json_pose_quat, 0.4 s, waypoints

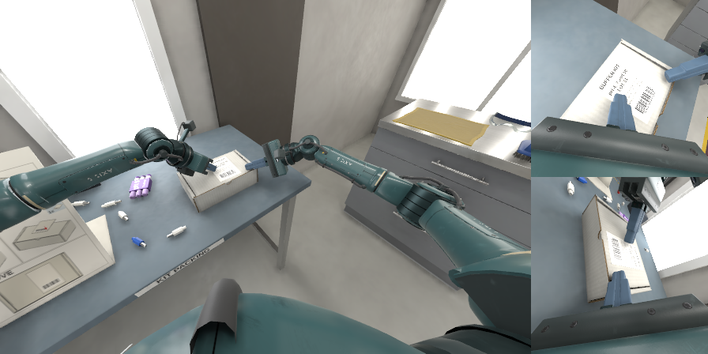R 588 -55 79, 27 88 -40, 51 23 83, 0. L 598 68 85, 48 -44 -76, -68 -73 -1, 0. Base. Camera 110 -16 449, 74 -15 -66, -19 -98 0
{"right": {"position": [0.588, -0.055, 0.079], "rotation": [0.037, -0.297, -0.783, -0.545], "gripper": 0.000}, "left": {"position": [0.598, 0.068, 0.085], "rotation": [0.123, 0.872, -0.343, 0.326], "gripper": 0.000}, "base": [0.000, 0.000, 0.000]}

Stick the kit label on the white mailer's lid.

{"right": {"position": [0.587, -0.054, 0.068], "rotation": [0.041, -0.302, -0.788, -0.536]}, "left": {"position": [0.545, 0.039, 0.079], "rotation": [0.127, 0.874, -0.345, 0.319]}}
